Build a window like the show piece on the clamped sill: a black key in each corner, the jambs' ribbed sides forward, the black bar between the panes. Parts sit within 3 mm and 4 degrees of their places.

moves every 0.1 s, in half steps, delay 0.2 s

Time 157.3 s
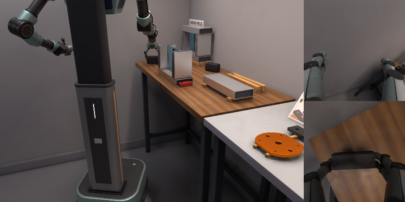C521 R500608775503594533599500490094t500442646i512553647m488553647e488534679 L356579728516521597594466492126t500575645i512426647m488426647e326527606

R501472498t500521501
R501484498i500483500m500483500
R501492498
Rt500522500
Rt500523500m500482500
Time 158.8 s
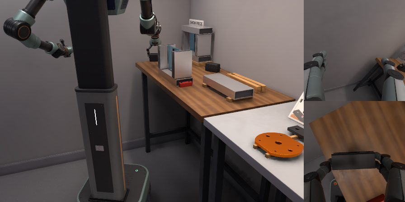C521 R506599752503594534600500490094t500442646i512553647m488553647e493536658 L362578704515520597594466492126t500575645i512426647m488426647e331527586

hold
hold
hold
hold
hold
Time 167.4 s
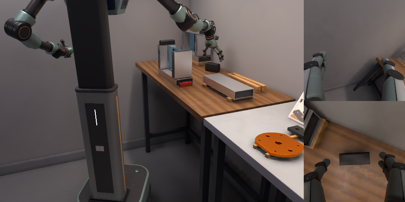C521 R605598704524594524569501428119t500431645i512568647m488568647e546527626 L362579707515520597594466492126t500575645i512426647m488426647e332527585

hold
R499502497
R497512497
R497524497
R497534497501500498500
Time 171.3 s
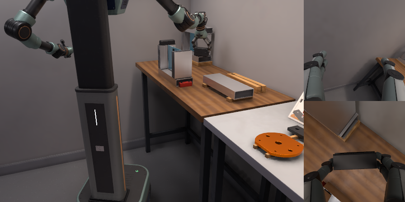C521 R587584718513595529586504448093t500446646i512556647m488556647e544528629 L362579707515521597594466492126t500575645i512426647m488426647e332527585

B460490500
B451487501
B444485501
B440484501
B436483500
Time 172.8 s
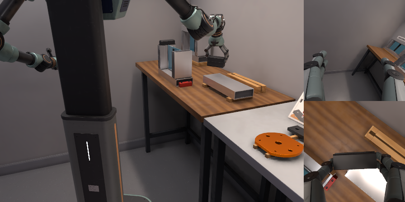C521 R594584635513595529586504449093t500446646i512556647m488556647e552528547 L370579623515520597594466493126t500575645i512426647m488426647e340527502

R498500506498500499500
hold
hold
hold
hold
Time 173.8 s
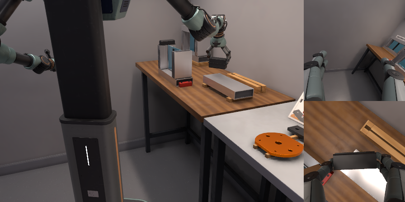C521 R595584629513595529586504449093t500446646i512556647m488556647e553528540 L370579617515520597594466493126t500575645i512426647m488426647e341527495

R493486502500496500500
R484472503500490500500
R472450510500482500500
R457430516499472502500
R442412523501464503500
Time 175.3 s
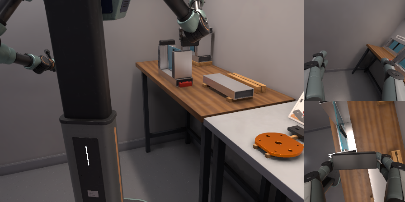C521 R551552636492594533598501520093t500446646i512556647m488556647e547531546 L370579617515521597594466493126t500575645i512426647m488426647e341527495

R489512496500494500500
hold
hold
R499498497
hold
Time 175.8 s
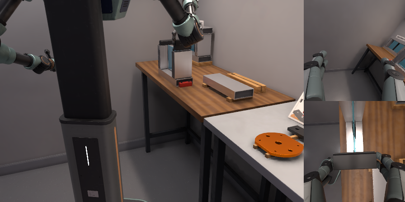C521 R543556636489594533595500532093t500446646i512556647m488556647e542535545 L370579617515520597594466493126t500575645i512426647m488426647e341527495

hold
hold
R501504496
R501510496500502500500
R501520498
R501528498
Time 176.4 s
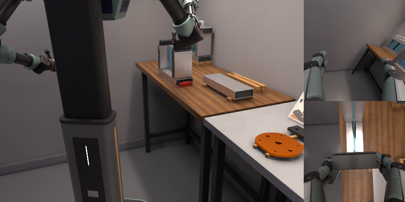C521 R543557636489594533595500531093t500446646i512556647m488556647e542535545 L370579617515520597594466493126t500575645i512426647m488426647e341527495

R499530497
R499526497t500526499i500479500m500479500
R499518497t500509501i500493501m500493501
R501510498t500499500i500501500m500501500
Rt500498500i500502500m500502500
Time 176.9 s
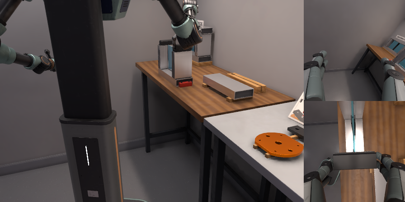C521 R543564636489594533595501531093t500445646i512556647m488556647e540537543 L370579617515520597594466493126t500575645i512426647m488426647e341527495

R499500497t500498500i500503500m500503500
Rt500497500i500504500m500504500
Rt500492500i500507500m500506500
Rt500494499i500504499m500504499
Ri500501499m500501499
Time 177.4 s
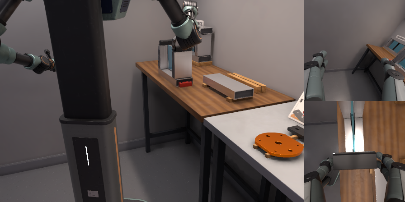C521 R543565636489594533595500531101t500442646i512560647m488560647e539538543 L370579617515520597594466493126t500575645i512426647m488426647e341527495

hold
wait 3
R499498496
hold
hold
hold
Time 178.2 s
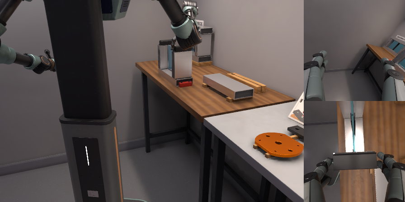C521 R543565636489594533595501531110t500436645i512563647m488562646e539538543 L370579617515520597594466493126t500575645i512426647m488426647e341527495

R501490496t500493500i500507500m500508500
R501480496t500490501i500511500m500511500
R504468495t500491500
R509460490498500499500m500504500
R526458479496498499500
R543472464496496501500
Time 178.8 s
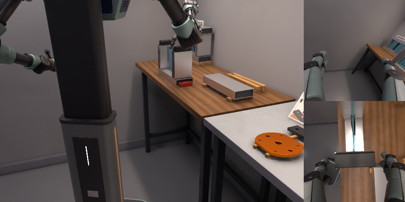C521 R544562635489594533595501531126t500426646i512573646m488573646e541537543 L370579617515520597594466493126t500575645i512426647m488426647e341527495

R567498448493496502500
R581522438491496501500
R584544435491496501500
R584558435491496501500
R579566437492498499500
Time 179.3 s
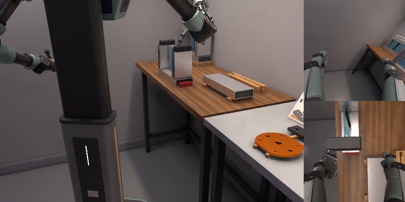C521 R557559625488595527594502533126t500425645i512574646m488574646e555528534 L370579617515520597594466493126t500575645i512426647m488426647e341527495

R576570441494500498500
R576574441494502498500
R576574441495502496500
R574576442496502494500
R571574443496504494500
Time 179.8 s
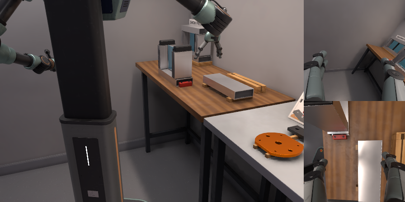C521 R578577609488597521594505534126t500425645i512574646m488574646e564520521 L370579617515520597594466493126t500575645i512426647m488426647e341527495

R566568446496504492500
R554554457496504492500
R538536468498502493500
R523520480499502496500
R512506489
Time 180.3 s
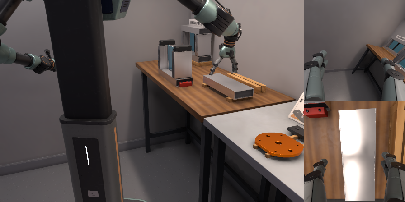C521 R596595595493598517595502531126t500425645i512574646m488574646e564520517 L370579617515520597594466493126t500575645i512426647m488426647e341527495

hold
R498498499
hold
hold
R498502499
R498510499
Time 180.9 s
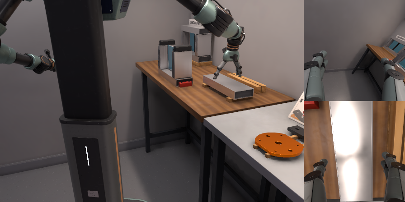C521 R600599593495598517595500531126t500425645i512574646m488574646e563520517 L370579617515520597594466493126t500575645i512426647m488426647e341527495

R497522501
R497532501
R497538501
R498536499t500505500i500495500m500495500
R499528497t500512500i500488500m500488500
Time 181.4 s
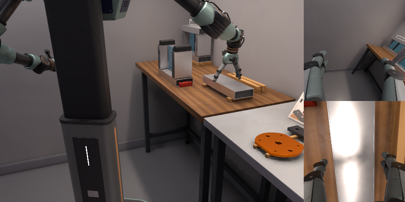C521 R600603593494598517595500531126t500425645i512574646m488574646e561523519 L370579617515520597594466493126t500575645i512426647m488426647e341527495

R498516499t500510503i500493502m500493502
R498506499t500501500i500499500m500499500
Rt500500501i500498500m500498500
Rt500516503i500485502m500485502
Rt500523503i500481502m500481502
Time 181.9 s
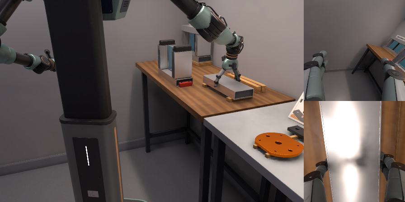C521 R600610593494598517595500531115t500434647i512566648m488566648e558526523 L370579617515520597594466493126t500575645i512426647m488426647e341527495

Rt500533502i500476502m500475502
Rt500538500i500471501m500471501
Rt500538500i500469500m500469500
Rt500538499m500468500
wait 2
R501494498
R500488500t500537500i500470501m500470501
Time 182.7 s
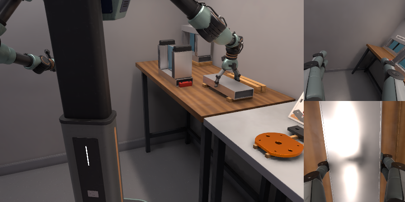C521 R599610593495598517595500530107t500437647i512561648m488561648e558526523 L370579617515520597594466493126t500575645i512426647m488426647e341527495

R503478505
R504464514t500535501i500472501m500471501
R504450527
R501436536499500502500t500534501m500472501
R500428551499500504500
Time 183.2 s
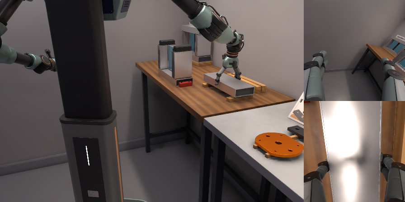C521 R601607595494598517595500531107t500437647i512561648m488561648e559525523 L371579617515521597594466493126t500575645i512426647m488426647e341527495

R501426563
R496430572501500504500i500473501
R490432577
R483428579501500503500
R475426578499500502500
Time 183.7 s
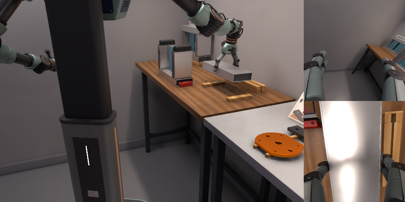C521 R601591611491598516595504530107t500437647i512561648m488561648e559522536 L371579617515521597594466493126t500575645i512426647m488426647e341527495

R468426574499500502500
R462428572
R458430571
R454430569499500502500
R449430567
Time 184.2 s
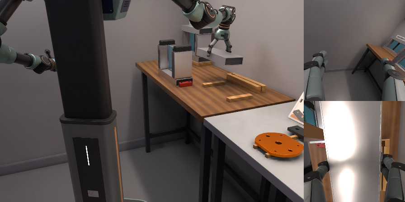C521 R594574632489598515595506530107t500437647i512561648m488561648e555517555 L370579617515521597594466493126t500575645i512426647m488426647e341527495

R444430568
R440434562
R435436559503498499500
R429438557
R424440553501500498500
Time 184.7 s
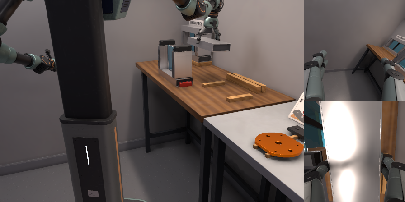C521 R581559650488598515595507530107t500437647i512561648m488561648e547509571 L370579618515521597594466493126t500575645i512426647m488426647e341527495

R419446547501500498500
R414454544501500498500
R411464534501500496500
R408474525501500496500
R407488516501500496500
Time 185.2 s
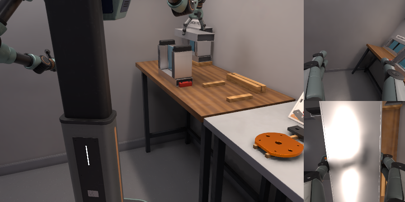C521 R561548664490598515595505531107t500437647i512561648m488561648e536505582 L370579617515521597594466493126t500575645i512426647m488426647e341527495

R412500507501500496500
R422508500
R439512495501500498500
R456514492501500498500
R470514490
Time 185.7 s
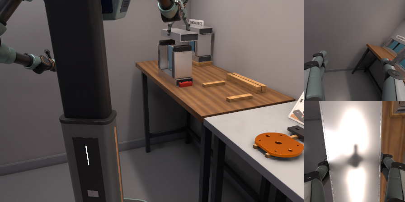C521 R539549668494598516595501530107t500437647i512561648m488561648e524512584 L370579617515521597594466493126t500575645i512426647m488426647e341527495

R483508493
R493500496
hold
hold
hold
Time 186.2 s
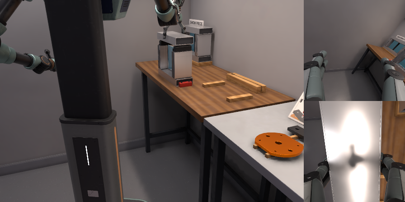C521 R533553667494599516595500530107t500437647i512561648m488561648e519517583 L370579617515521597594466493126t500575645i512426647m488426647e341527495

hold
R499490496501500498500
R500492494
R500496494
R501502492502500501500
R501506492
R500512494
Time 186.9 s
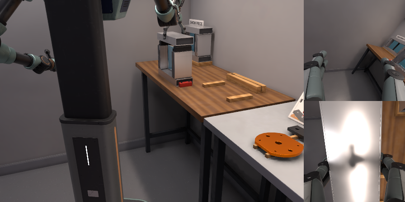C521 R533554667495599516595500530107t500437647i512561648m488561648e519517582 L370579617515521597594466493126t500575645i512426647m488426647e341527495

R499514496
R499514496
R497510495
R497508495
R497504495
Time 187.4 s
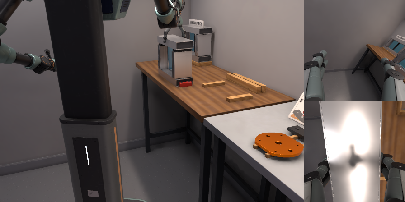C521 R534559666495598517595500530107t500437647i512561648m488561648e519520581 L370579617515521597594466493126t500575645i512426647m488426647e341527495

R499500496
R499498496
hold
hold
hold
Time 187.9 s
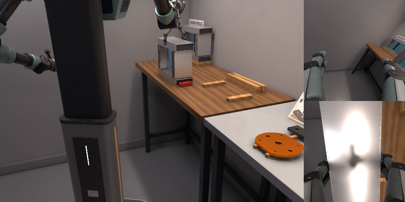C521 R533562666495598517595500530107t500437647i512561648m488561648e519520580 L370579617515521597594466493126t500575645i512426647m488426647e341527495

R499498497t500525502i500479502m500480502
Rt500508501i500493501m500493501
Rt500499500i500501500m500501500
Rt500498500i500502500m500502500
Rt500497500i500503500m500503500
Rt500497500i500503500m500503500
Rt500495500i500504500m500504500
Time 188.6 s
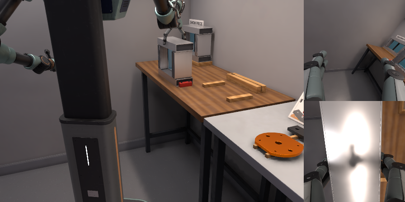C521 R533562666495598517595500530113t500434646i512564647m488564647e519520580 L370579617515520597594466493126t500575645i512426647m488426647e341527495

hold
Ri500502500m500502500
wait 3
Rt500500499
hold
Rt500496500i500505500m500505500
R501492496t500496500
R501482496t500497500
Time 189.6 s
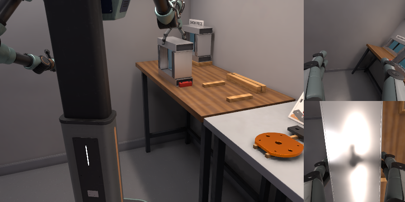C521 R533562666495598517595500530123t500429646i512569647m488569647e519520580 L370579617515520597594466493126t500575645i512426647m488426647e341527495

R501466498
R499450497
R499432497
R499418497
R501418496
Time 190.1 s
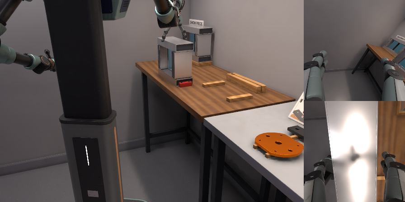C521 R533556666495598517595500530126t500425645i512574647m488574647e519519581 L370579617515520597594466493126t500575645i512426647m488426647e341527495

R501424496
R501444496
R499466497
R499484497
hold
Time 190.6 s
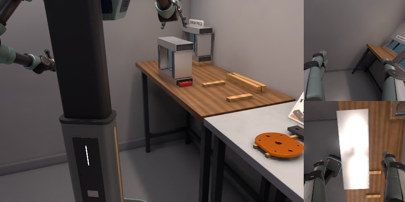C521 R533537666495598517595500530126t500425645i512574647m488574647e520512585 L370579617515520597594466493126t500575645i512426647m488426647e341527495

R501498498
hold
hold
hold
hold
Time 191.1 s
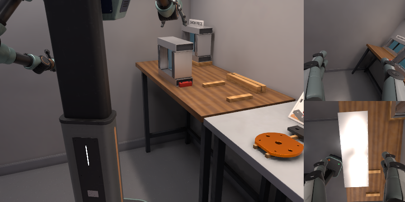C521 R533535666495598517595500530126t500425645i512574647m488574647e520511586 L370579617515520597594466493126t500575645i512426647m488426647e341527495

hold
hold
hold
hold
hold
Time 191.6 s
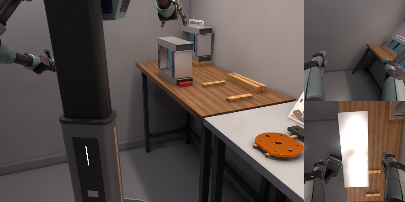C521 R533535666495598517595500530126t500425645i512574647m488574647e520511586 L370579617515520597594466493126t500575645i512426647m488426647e341527495

done
